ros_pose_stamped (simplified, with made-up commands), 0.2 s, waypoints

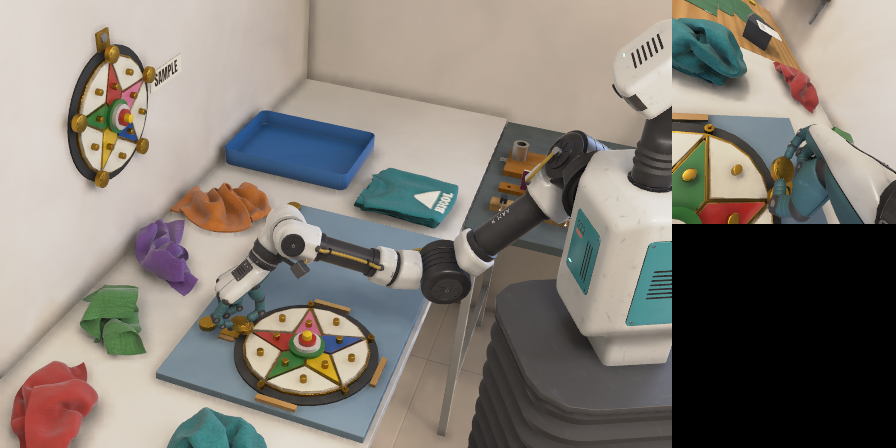R 597 -275 874, 0 0 -100, 93 36 0, 18, tips 17 23 107, 18 68 108, 7 44 63, -10 41 57, -22 41 51. Base. Camera 621 958 1938, -14 -82 -55, -99 13 5
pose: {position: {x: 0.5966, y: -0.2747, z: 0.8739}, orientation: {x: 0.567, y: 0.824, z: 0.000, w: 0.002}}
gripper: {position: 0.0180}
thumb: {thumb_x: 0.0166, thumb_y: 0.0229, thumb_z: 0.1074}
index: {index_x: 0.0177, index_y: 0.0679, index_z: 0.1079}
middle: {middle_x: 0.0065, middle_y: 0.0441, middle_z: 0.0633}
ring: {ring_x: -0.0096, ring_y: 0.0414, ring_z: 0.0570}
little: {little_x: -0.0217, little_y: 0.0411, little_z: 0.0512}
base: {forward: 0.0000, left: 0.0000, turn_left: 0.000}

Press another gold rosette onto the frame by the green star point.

pose: {position: {x: 0.5824, y: -0.2215, z: 0.8741}, orientation: {x: 0.530, y: 0.848, z: 0.001, w: -0.003}}
gripper: {position: 0.0027}
thumb: {thumb_x: 0.0175, thumb_y: 0.0314, thumb_z: 0.1042}
index: {index_x: 0.0182, index_y: 0.0591, index_z: 0.1048}
middle: {middle_x: 0.0065, middle_y: 0.0451, middle_z: 0.0623}
ring: {ring_x: -0.0106, ring_y: 0.0424, ring_z: 0.0560}
little: {little_x: -0.0210, little_y: 0.0404, little_z: 0.0516}
base: {forward: -0.0001, left: -0.0001, turn_left: 0.000}
